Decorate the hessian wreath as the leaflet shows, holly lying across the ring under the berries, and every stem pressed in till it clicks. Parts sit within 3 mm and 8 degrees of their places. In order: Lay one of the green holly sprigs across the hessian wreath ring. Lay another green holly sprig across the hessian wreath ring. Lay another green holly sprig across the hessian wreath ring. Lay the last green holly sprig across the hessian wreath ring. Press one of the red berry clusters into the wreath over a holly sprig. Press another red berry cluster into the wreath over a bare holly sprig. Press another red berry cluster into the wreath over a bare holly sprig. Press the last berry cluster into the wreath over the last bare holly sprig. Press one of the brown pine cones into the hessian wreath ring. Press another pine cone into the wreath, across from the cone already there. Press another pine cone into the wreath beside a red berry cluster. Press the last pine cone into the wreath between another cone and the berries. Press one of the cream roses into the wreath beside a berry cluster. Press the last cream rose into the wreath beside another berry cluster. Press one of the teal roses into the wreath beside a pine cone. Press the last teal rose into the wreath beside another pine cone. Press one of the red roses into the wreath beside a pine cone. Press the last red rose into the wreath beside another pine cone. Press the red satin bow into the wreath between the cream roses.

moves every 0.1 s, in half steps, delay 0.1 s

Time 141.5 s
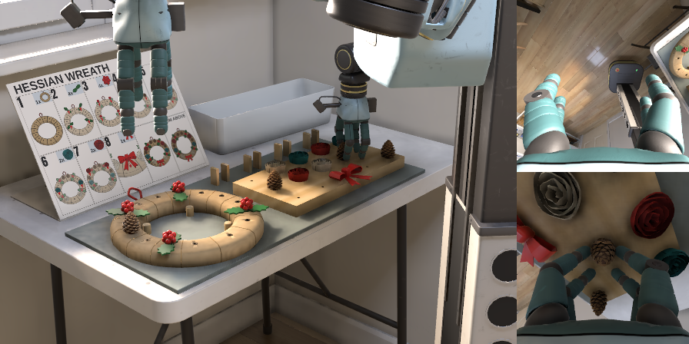C523 R552678711500600500482500598031t519477631i519524631m481520631r481481631e595601651 L467582493500600500495500600112t519566631i519434631m481434631r481566631e531539453

Rt500529486i500458476m500464478r500537477
R502498500t500527487i500460477m500471482r500529481
R502496500t500525489i500461479m500481488r500519488
R502488500t500523491i500463481m500483490r500517490
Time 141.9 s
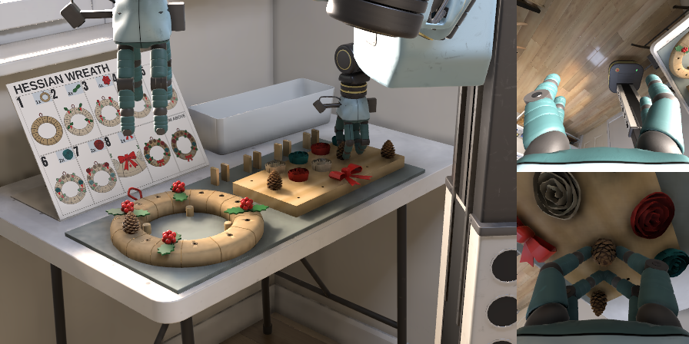C523 R552678711500600500482500598026t519480630i519522631m481506625r481496625e595601651 L467582493500600500495500600112t519566631i519434631m481434631r481566631e531539453

R500478500t500522491i500465482m500484491r500516491
R500460500t500521492i500466484m500485492r500515492
R500440500i500467485m500486493r500514493
R485424489t500520493i500468485m500487493r500513493
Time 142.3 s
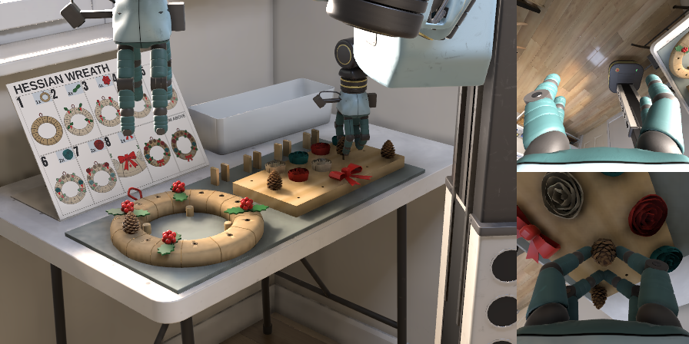C523 R552673711500600500482500598026t519480630i519523631m481506626r481496626e597599651 L467582493500600500495500600112t519566631i519434631m481434631r481566631e531539453

R463416471t500519493i500469486m500487493r500512493
R436428448t499518494i500470487m500488494r500511494
R416454429t499517494i500471488m500490495r500510495
R402478418i500472488m500491495r500509495
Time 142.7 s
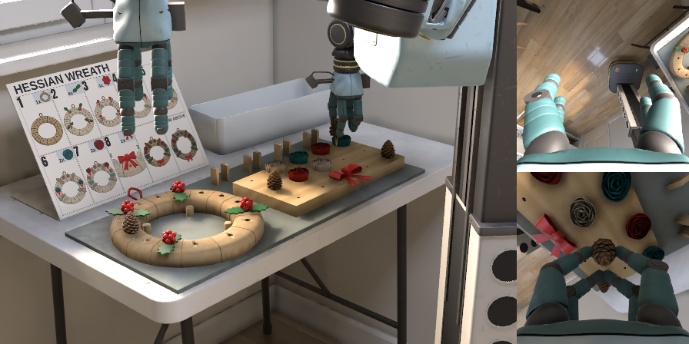C523 R544661704500600500482500598027t518480630i519523631m481507626r481496626e598598650 L467581493500600500495500600112t519566631i519434631m481434631r481566631e531539453

R395492413500500500500t500516495i500473489m500491496r500508496
R393496414i500474490m500492496
R392498412r500507496
R392498412t500515495i500475490m500493496
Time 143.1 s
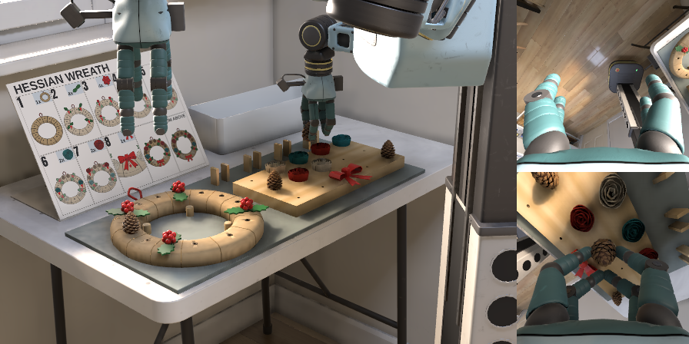C523 R529660692501600501482499598027t518479631i519523631m481507626r481495626e594602649 L467582493500600500495500600112t519566631i519434631m481434631r481566631e531539453

R394500411i500475491m500493497r500506497
R395500413i500476491m500494497
R395498413t500514495
R395498413
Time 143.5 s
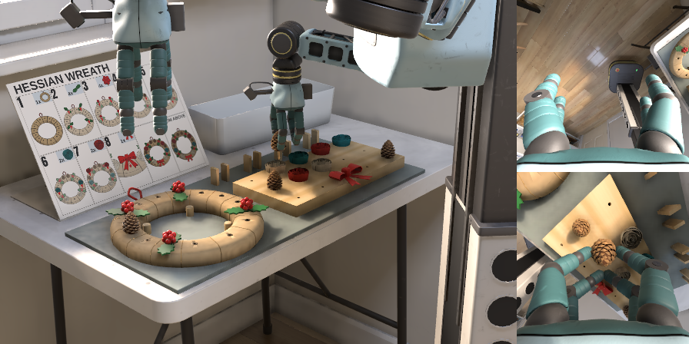C523 R510660676501600501482499598027t518480631i519523631m481507626r481495626e582611650 L467582493500600500495500600112t519566631i519434631m481434631r481566631e531539453

R394498411500500502500
R399500416t501514496m500495498r500505498
R409502425i499477491
R427506439i499477491r500505497e434518495
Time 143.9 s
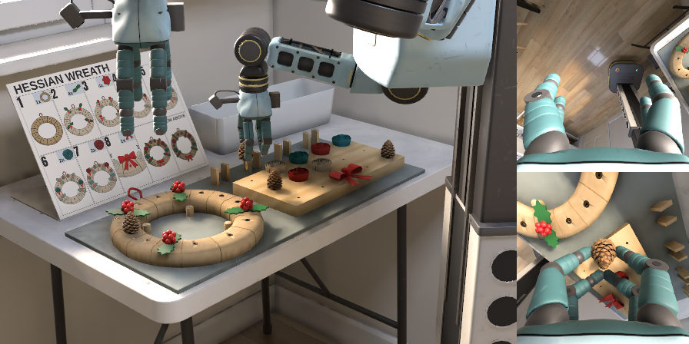C523 R495661664501600502483498598027t519479631i519523631m481507627r481495626e571616649 L467582493500600500495500600112t519566631i519434631m481434631r481566631e531539453

R448508455i499477492
R468506472t500513496i499478492m500496498r500504498
Rt500512496i499479492r500503498
R495500495i499479493r500503499
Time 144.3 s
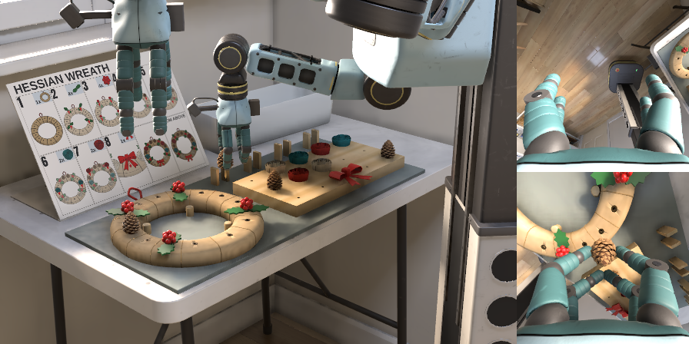C523 R486662656500600502483498598027t519479631i519523631m481507627r481495626e562619648 L467582493500600500495500600112t519566631i519434631m481434631r481566631e531539453

Ri499479493m500497499
R500500500i499479493
hold
R500502500
R498512500
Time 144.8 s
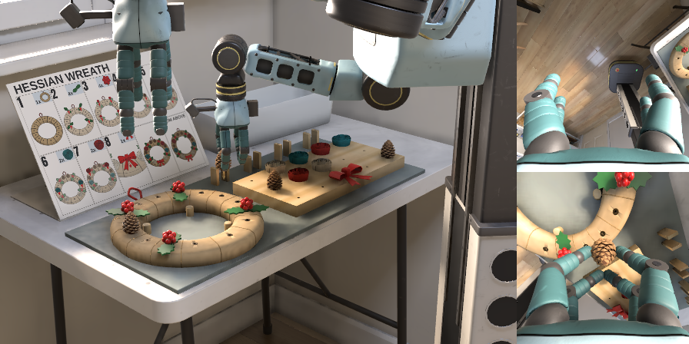C523 R486662656500600501482499598027t519479631i519523631m481508627r481494627e561619648 L467582493500600500495500600112t519566631i519434631m481434631r481566631e531539453

R496522499
R494532499
R493538497
R498536498
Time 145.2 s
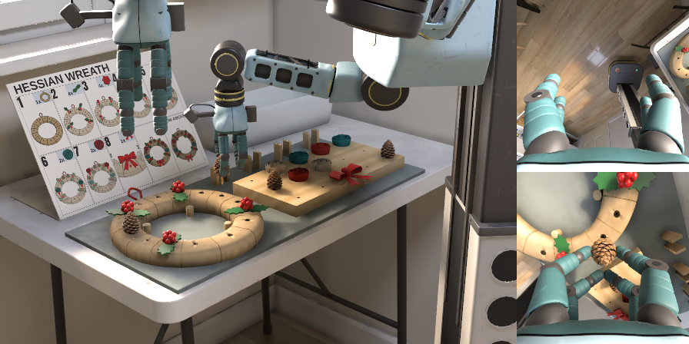C523 R485665655500600501482499598027t519479631i519523631m481508627r481495627e561619648 L467582493500600500495500600112t519566631i519434631m481434631r481566631e531539453

R500534500
R502530502
R502528502t500514495i499475490m500493496r500507496
R502530500t500524490i500462480m500480488r500519488
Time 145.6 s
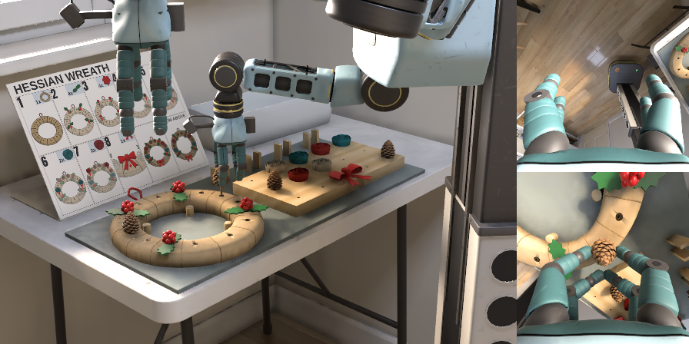C523 R485671655500600501482499598027t519479631i519523631m481508627r481495627e561619647 L467582493500600500495500600112t519566631i519434631m481434631r481566631e531539453

R502530500t500531484i500454470m500472479r500528479
R502532500i500453469m500472479r500527479
R502528502t499531484i500453468m500472479r500527479
R502526502
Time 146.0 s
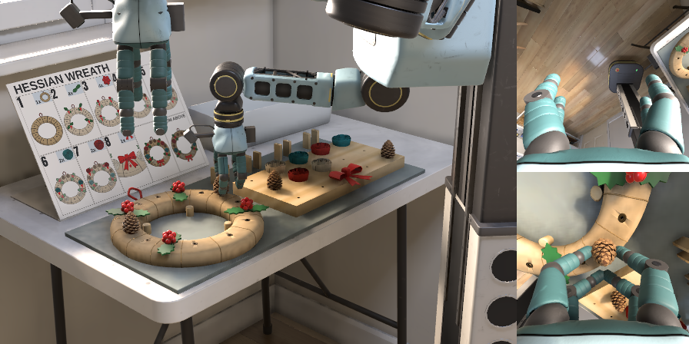C523 R485676655500600501482499598026t519480630i519522631m481506626r481496626e561619646 L467582493500600500495500600112t519566631i519434631m481434631r481566631e531539453

R502524502r500527479
R502524502
Rt500532483i500452468m500471478r500528478
R502522502t501533482i500451467m500470477r500529477
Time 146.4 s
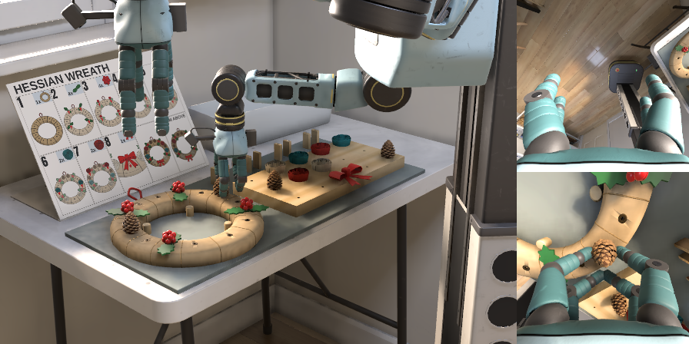C523 R484677655498600502483498598025t518481630i519523631m481506626r481496626e561619646 L468582492500600500495500600112t519566631i519434631m481434631r481566631e531539453

Rr500529476
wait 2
R500508502
R500500502t500525488i500460478m500476483r500523483
R500496502t500509497i500485495m500491495r500509495
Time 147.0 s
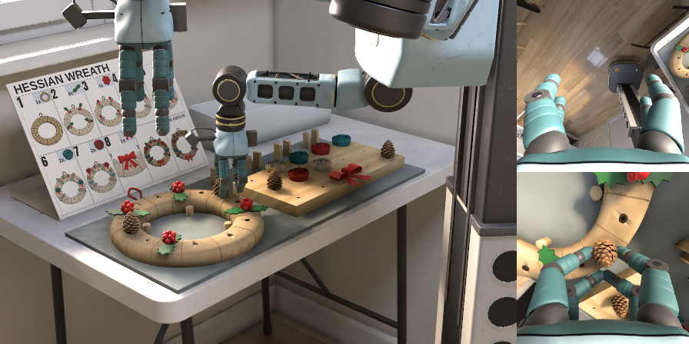C523 R485677655498600502482498598025t519481630i519523631m481506626r481496626e561619646 L468582493500600500495500600112t519566631i519434631m481434631r481566631e531539453

R500494502t500499500i500501500m500501500r500499500
R500492502t500497500i500503500m500503500r500497500
R502490502t500496500i500504500m500504500r500496500
R502482502i500503500r500497500
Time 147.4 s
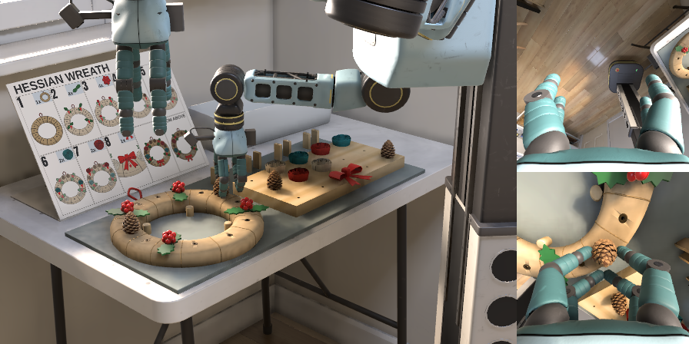C523 R484676655500600501482499598032t519478630i519526631m481509627r481494626e561619646 L467582493500600500495500600112t519566631i519434631m481434631r481566631e531539453

R504472501500498500500
R507456503500492500500i500498500m500509503r500489503
R516442509500484500500t500497501i500501500m500514504r500484504
R542448524500474498500t500496501m500514504r500484504
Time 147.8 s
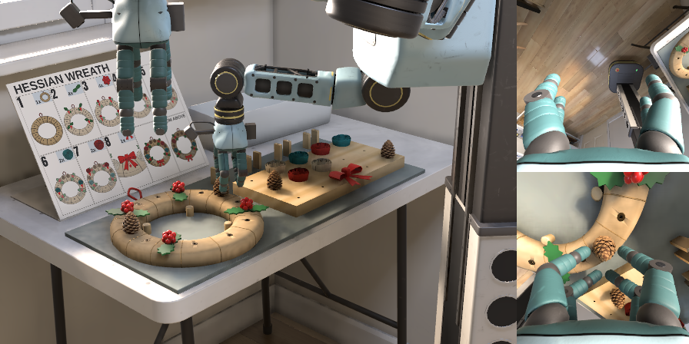C523 R485671655500600501480499598035t519476630i519527631m481514628r481487628e562619647 L467582493500600500495500600112t519566631i519434631m481434631r481566631e531539453

R571462541500466498500i500501500m500511502r500488502
R594480552498460498500r500493501
R604492559498458498500
R597502554498458498500
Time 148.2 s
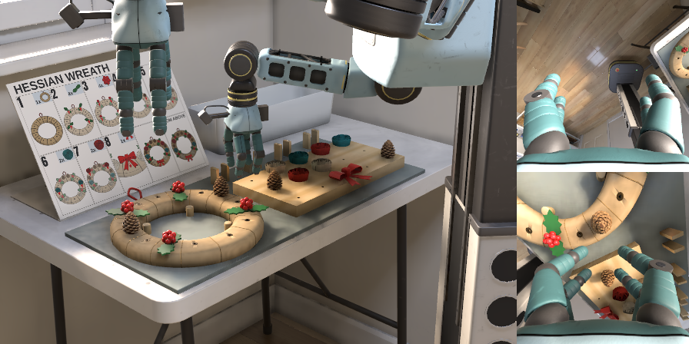C523 R495665661500600501463499593040t519472631i519528631m481526631r481474630e574614653 L467582493500600500495500600112t519566631i519434631m481434631r481566631e531539453

R585506548500458498500
R564508536500464498500m500501500e559456529
R546508527500470500500
R528506517
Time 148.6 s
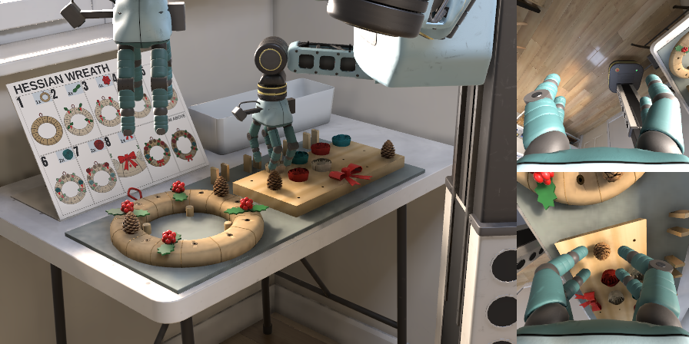C523 R508666669500600500443500582040t519472631i519528631m481527631r481473631e584606657 L467582493500600500495500600112t519566631i519434631m481434631r481566631e531539453

hold
R507500503
hold
hold
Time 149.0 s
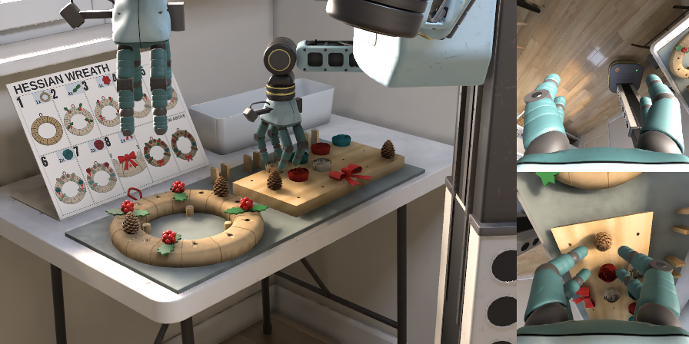C523 R511667670500600500438500579040t519472631i519528631m481528631r481473631e586605658 L467582493500600500495500600112t519566631i519434631m481434631r481566631e531539453

R502512502
R502526502
R504538501
R504544501
R504544501
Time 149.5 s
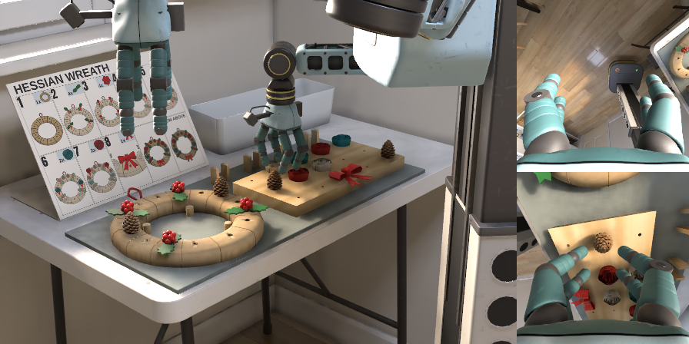C523 R511670670500600500439500579040t519472631i519528631m481528631r481473631e586605658 L467582493500600500495500600112t519566631i519434631m481434631r481566631e531539453

R502540502500500500500
R502530502
R502522500t499505500i500495500m500495500r500505500
R502514502t499510500m500490500r500509500
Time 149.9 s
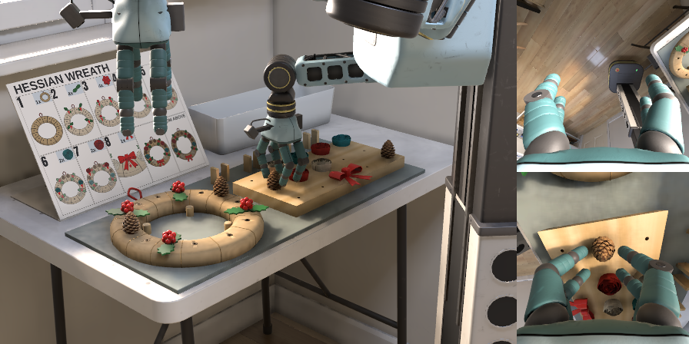C523 R511676670500600500438500579040t519472631i519528631m481528631r481473631e585606657 L467582493500600500495500600112t519566631i519434631m481434631r481566631e531539453

Rt500504500i500495500r500504500
Rt500504500i500495500m500496500r500504500
Rt500501500i500498500r500501500
Rt500514495i500480493m500483493r500519493
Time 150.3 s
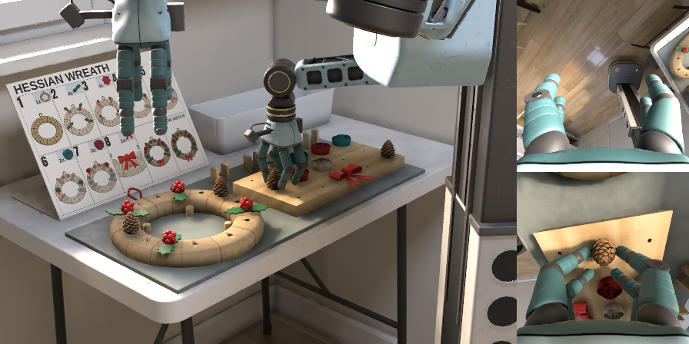C523 R511678671500600500438500579031t519478631i519524631m481519631r481478631e584607657 L467582493500600500495500600112t519566631i519434631m481434631r481566631e531539453

Rt500525488i500463481m500467482r500535482
Rt500531484i500456473m500462475r500539475
R502500500t500527487i500459476m500477485r500524485
Rt500522491i500464481m500483490r500517490
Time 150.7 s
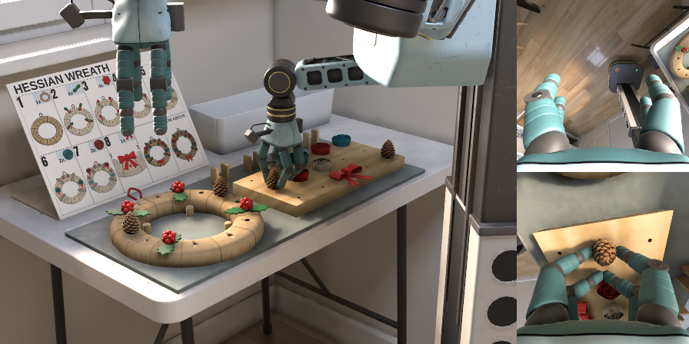C523 R511678671500600500438500579026t519481630i519523631m481505625r481495625e584607657 L467582493500600500495500600112t519566631i519434631m481434631r481566631e531539453

R502496500t500520492i500466483m500485492r500514492
R502488500t500519493i500468485m500487493r500513493
R502476502t500518493i500469486m500488494r500512494
R500458500t500517493i500470486m500489494r500511494
R496434499t500517494i500471488m500490495r500510495
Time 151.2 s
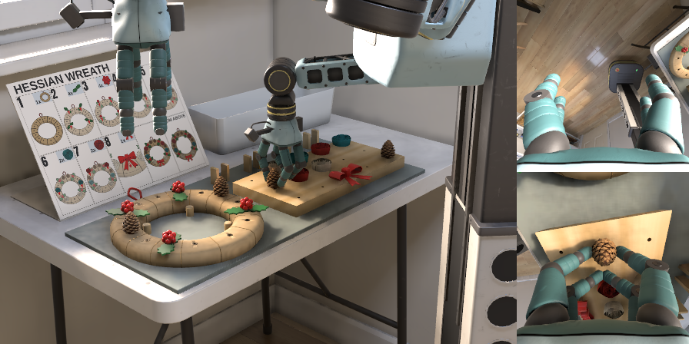C523 R511677670500600500438500579027t519480630i519523631m481505626r481494626e585606657 L467582493500600500495500600112t519566631i519434631m481434631r481566631e531539453

R476420493t500516494i500472488m500491495
R443416483r500509495
R407432472i500473488
R380458463
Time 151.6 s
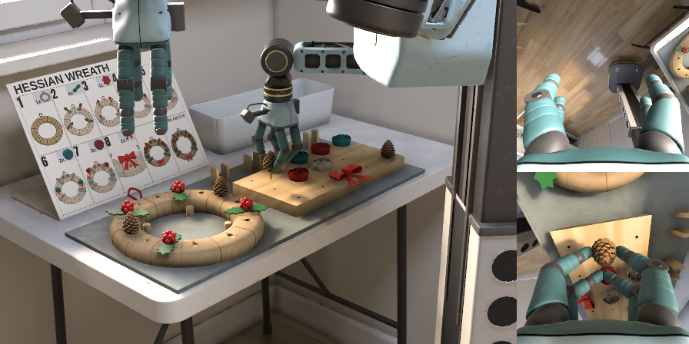C523 R508666669500600500439500579027t519480630i519523631m481505626r481494626e584606659 L467582493500600500495500600112t519566631i519434631m481434631r481566631e531539453

R365480458
R358492455
R356496456500500502500
R356496456
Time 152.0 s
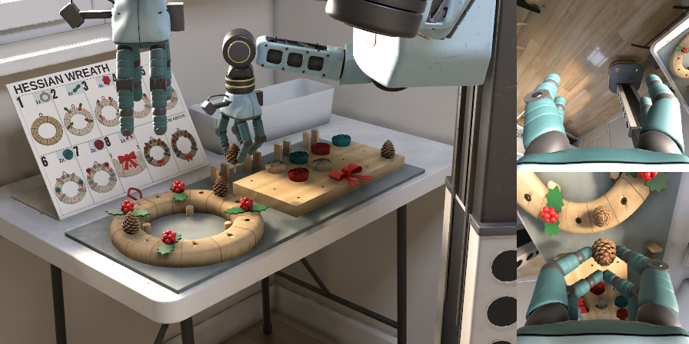C523 R488661663501600500439501579027t519480630i519523631m481505626r481494626e563614661 L467582493500600500495500600112t519566631i519434631m481434631r481566631e531539453

R358496455501498504500t500515495i500473489m500492496r500508496
R358498453
R365500456
R378502460501500504500
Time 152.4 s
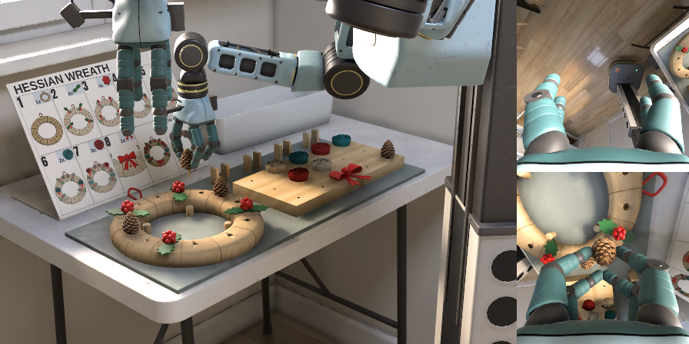C523 R462661655501600501438500579027t519480630i519523631m481506626r481494626e535615657 L467582493500600500495500600112t519566631i519434631m481434631r481566631e531539452

R400504467i500474489
R427506474
R454506483
hold
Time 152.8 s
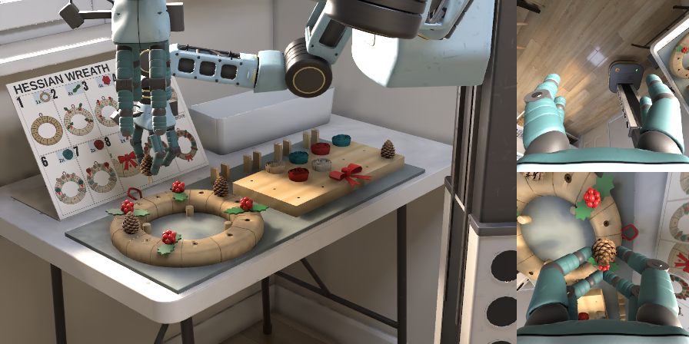C523 R447661650500600501438499579027t519480630i519523631m481506626r481494626e523613653 L467582493500600500495500600112t519566631i519434631m481434631r481566631e531539452

hold
hold
R500500500
hold
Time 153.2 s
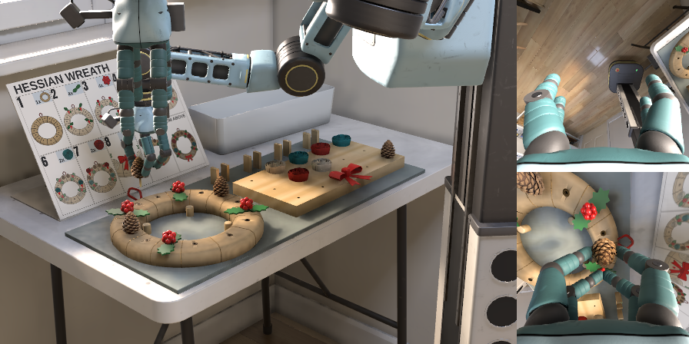C523 R444662649499600501438499579027t519480630i519523631m481506626r481494626e520612652 L467582493500600500495500600112t519566631i519434631m481434631r481566631e531539452

hold
R500510498
R497522495
R497532495
R497536495
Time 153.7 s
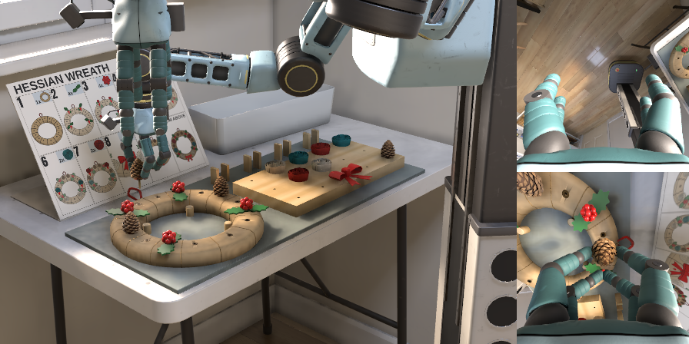C523 R443663648499600501438499579027t518480630i519523631m481506626r481494626e520612652 L467582493500600500495500600112t519566631i519434631m481434631r481566631e531539452

R500534498
R500532500
R502530500
R502528500t500518493i501469485m500488493r500512493
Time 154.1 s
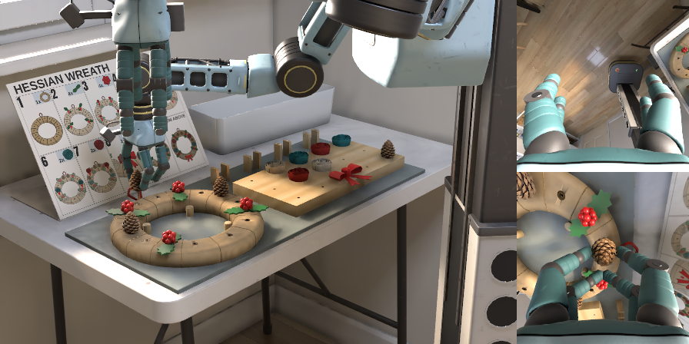C523 R442669648500600501438499579027t518480630i519523631m481506626r481494626e520612650 L467582493500600500495500600112t519566631i519434631m481434631r481566631e531539452

R502530500t500528486i500456472m500476482r500525482
R502530500t500530484i500454469m500472479r500528479
R502530502t500532483i500452467m500471478r500529478
R502528500
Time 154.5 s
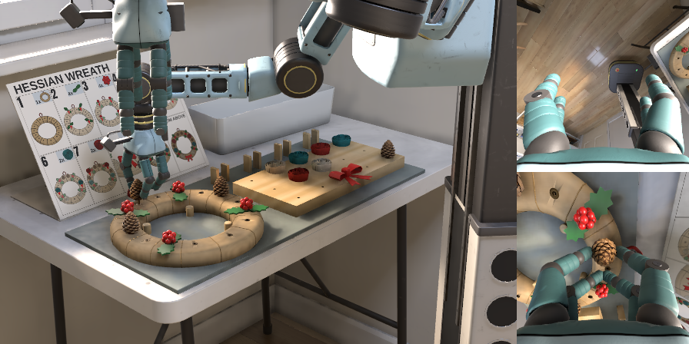C523 R442674648499600501438499579026t518481630i519523631m481505625r481495626e519612650 L467582493500600500495500600112t519566631i519434631m481434631r481566631e531539452

R502526502
R504524499
R504524501
hold
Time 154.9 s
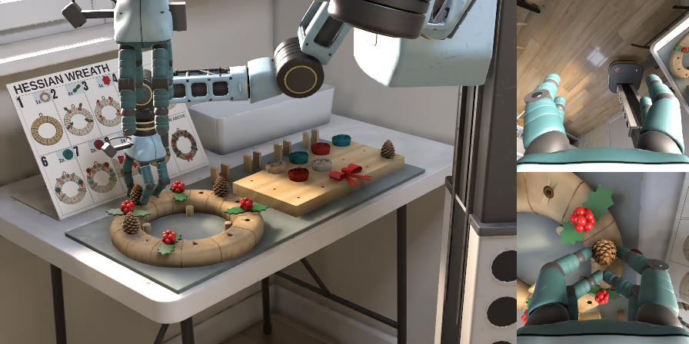C523 R442677648498600501438498579025t518481629i519523631m481504625r481495626e519612649 L468581493500600500495500600112t519566631i519434631m481434631r481566631e531539452

hold
hold
R502510502
R502500502t500525489i500461479m500478485r500523484
R502496502t500509498i500485496m500492496r500508496
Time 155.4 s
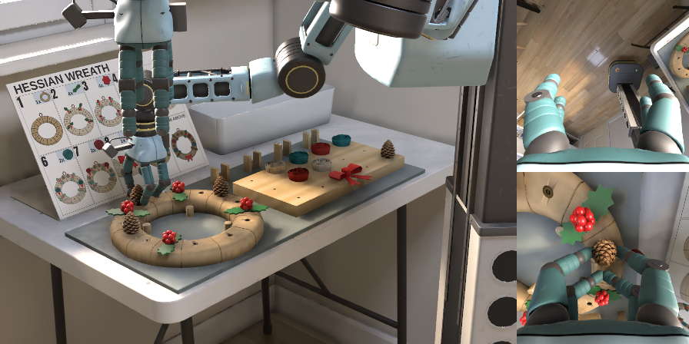C523 R442677648497600501439498579025t518481629i519523631m481504625r481495626e519612649 L468582493500600500495500600112t519566631i519434631m481434631r481566631e531539453

R502496500t500499500i500501500m500501500r500499500
R502494500t500497500i500503500m500503500r500497500
R502490500t500496500i500504500m500504500r500496500
R502478502
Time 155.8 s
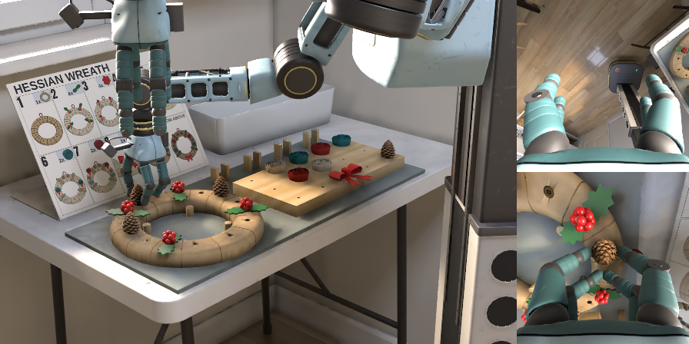C523 R442676648499600501438499579031t518479630i519525631m481507626r481493626e519613649 L467582493500600500495500600112t519566631i519434631m481434631r481566631e531539453

R505466503t500499500
R518450511500496500500i500499500m500508502r500492502
R539442521500490500500t500497501i500500499m500514504r500486504
R573450538500484500500t500496501i500501500m500515504r500485504
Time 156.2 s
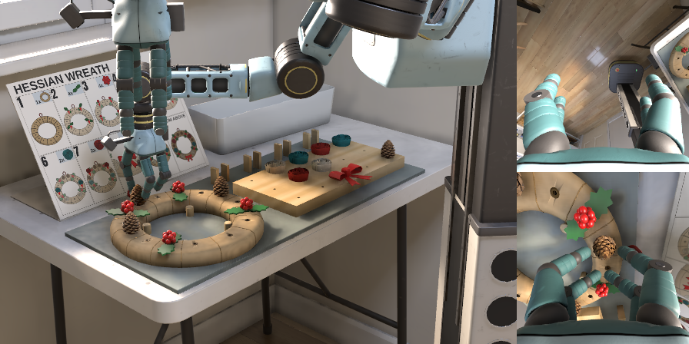C523 R443672648499600501438499579035t518476630i519528631m481510626r481489626e520613650 L467582493500600500495500600112t519566631i519434631m481434631r481566631e531539452

R603468555500480498500i500501500m500512503r500488503e594510561
R623484565500476498500m500508502
R632494569500474498500r500496501
R635498571500474498500
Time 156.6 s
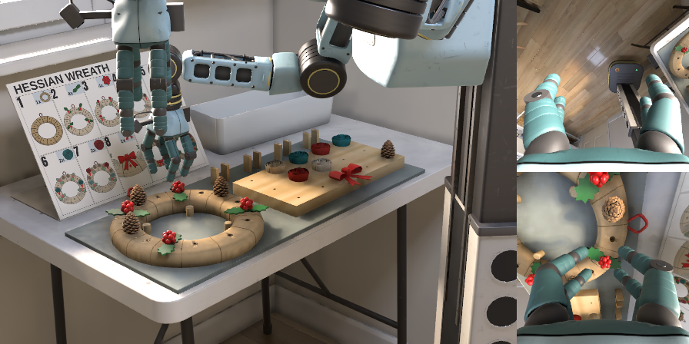C523 R459665656498600501430498571039t518473631i519528631m481526631r481474631e539615661 L467582493500600500495500600112t519566631i519434631m481434631r481566631e531539452

R635500573500474498500
R637500572501476496500m500501500r500499500
R637500572502476498500
R637500570502476498500
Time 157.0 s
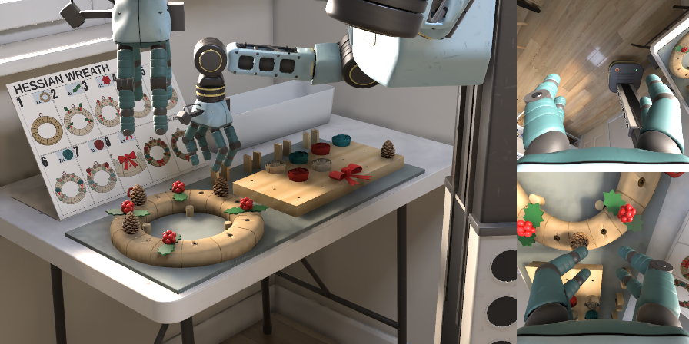C523 R477665666498600500421498562039t518473631i519528631m481527631r481473631e555612667 L467582493500600500495500600112t519566631i519434631m481434631r481566631e531539453

R635500573500474498500
R635500573500474498500
R635500573500474498500
R635500571502476498500
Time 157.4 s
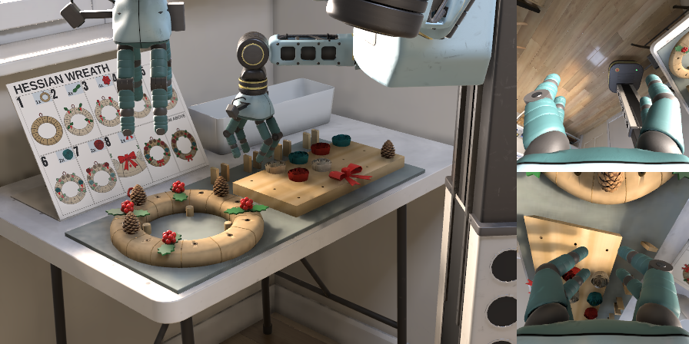C523 R499665677499600500413499550039t518473631i519528631m481528631r481472631e575603671 L467582493500600500495500600112t519566631i519434631m481434631r481566631e531539453

R635498571502476498500e596444470
R635498571502476498500e584466442
R635498571502476498500e570486421
R635500571502476498500e553502410
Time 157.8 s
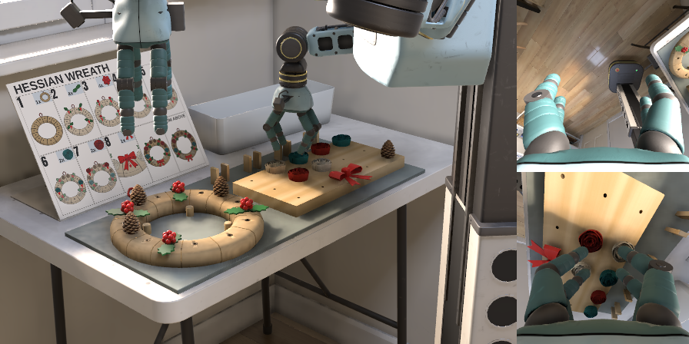C523 R520665689499600500407499538039t518473631i519528631m481528631r481472631e592594667 L467582493500600500495500600112t519566631i519434631m481434631r481566631e531539453

R637502570502476498500e537508413
R636502568502476498500e525514420
R636502568502476498500e510518431
R634502569502474498500e499524443
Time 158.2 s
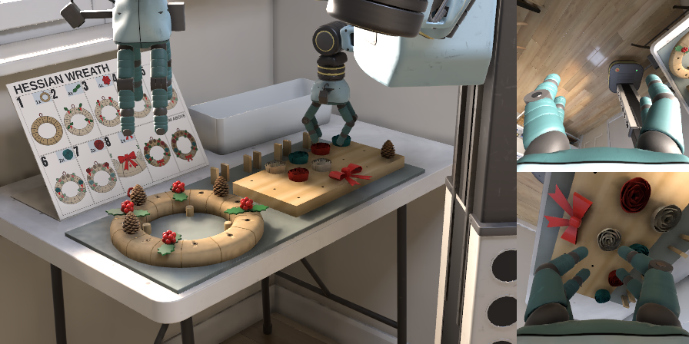C523 R541665701499600500403499525039t518473631i519528631m481528631r481472631e600594654 L467582493500600500495500600112t519566631i519434631m481434631r481566631e531539453

R632504567502474498500e494518462
R623506561500476498500e492516479
R606508552500476498500e495508495
R581510539500480498500
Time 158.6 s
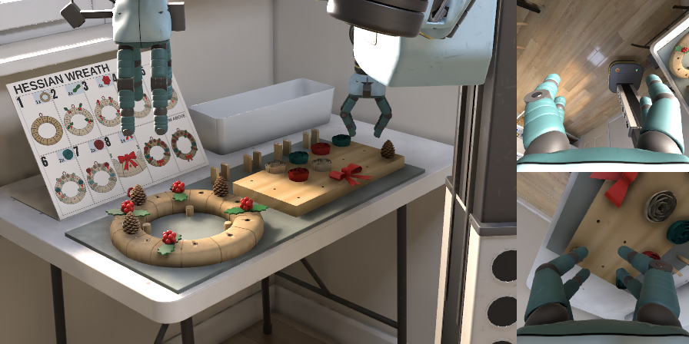C523 R562665712499600500401499511039t518473631i519528631m481528631r481472631e600597646 L467581493500600500495500600112t519566631i519434631m481434631r481566631e531539453

R557512527502484498500
R532508516502490498500
hold
R507502503
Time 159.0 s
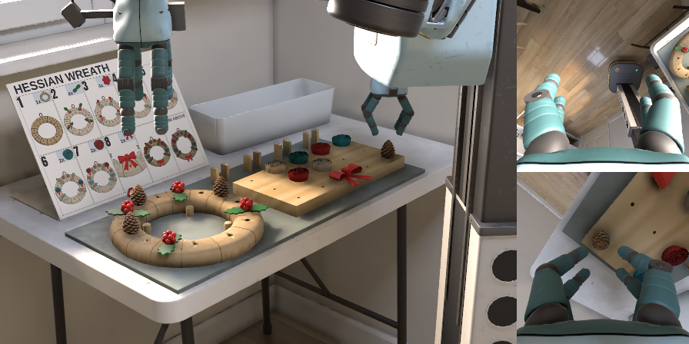C523 R573666717500600500400500501039t518473631i519528631m481528631r481472631e600597647 L467581493500600500495500600112t519566631i519434631m481434631r481566631e531539453

hold
R502500500500500500500
R500500500
R500506500
R500520498
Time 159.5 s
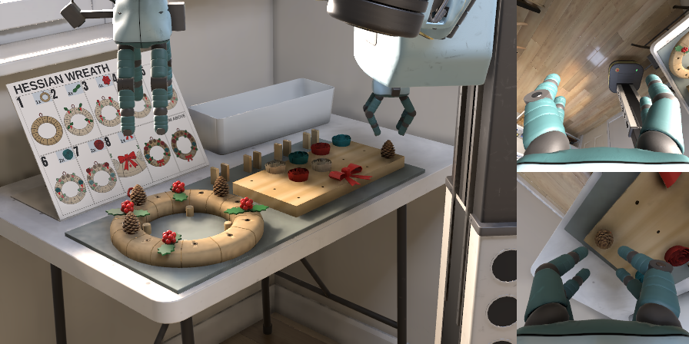C523 R574667717500600500400500500039t518473631i519528631m481528631r481472631e600597647 L467581493500600500495500600112t519566631i519434631m481434631r481566631e531539453

R497532496
R497542496
R498546498
R500542498
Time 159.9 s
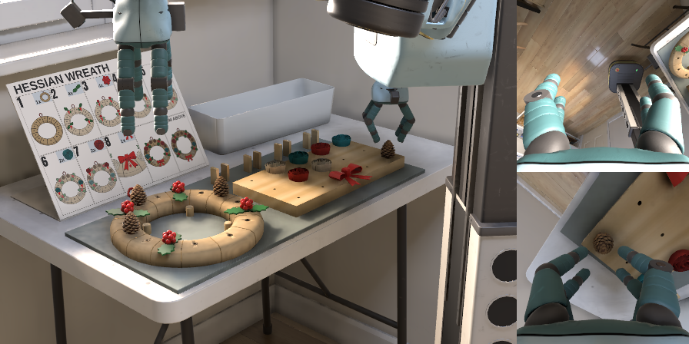C523 R574672717500600500400500500039t518473631i519528631m481528631r481472631e599598647 L467581493500600500495500600112t519566631i519434631m481434631r481566631e531539453

R502536500
R502526500
R502518500t500505500i500490500m500490500r500510500
R500512500
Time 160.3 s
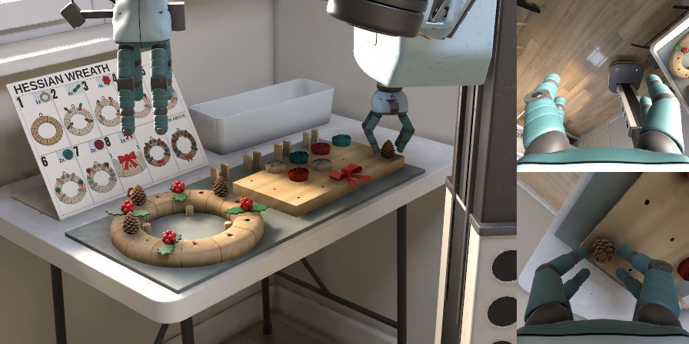C523 R574678717500600500400500500037t518473631i519527631m481527631r481473631e597600648 L467581493500600500495500600112t519566631i519434631m481434631r481566631e531539453

Ri500495500m500495500r500505500
Rt501500500m500499500r500501500
Rt500513496i500480493m500483493r500517493
Rt500525490i500463481m500466482r500534482
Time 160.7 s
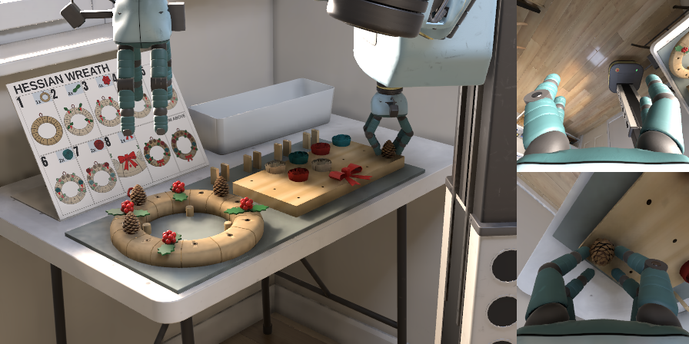C523 R573678717500600500400500500030t519476631i519523631m481520631r481480631e597600648 L467582493500600500495500600112t519566631i519434631m481434631r481566631e531539453

Rt500532483i500454469m500458471r500542471
R502500500t500529485i500457472m500473481r500527481
Rt500527488i500460476m500478486r500522486
R502498500t500524490i500461478m500480488r500520488
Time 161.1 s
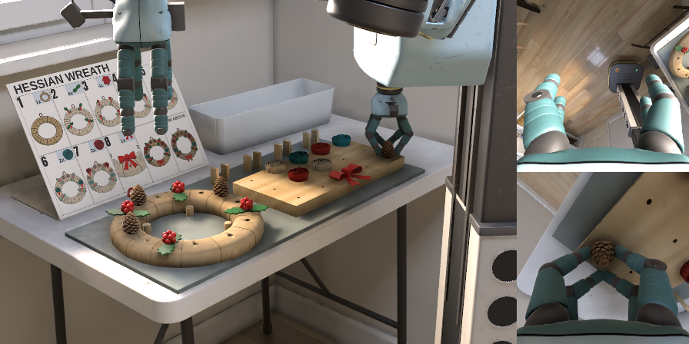C523 R573678717500600500400500500026t518479630i519521631m481505625r481495625e596600648 L467582493500600500495500600112t519566631i519434631m481434631r481566631e531539453

R502492500t500523491i500462480m500481489r500519489
R502482500i500464481m500482490r500518490
R500470500t500522492m500483490r500517490
R498448498t500521492i500465482m500484490r500516490
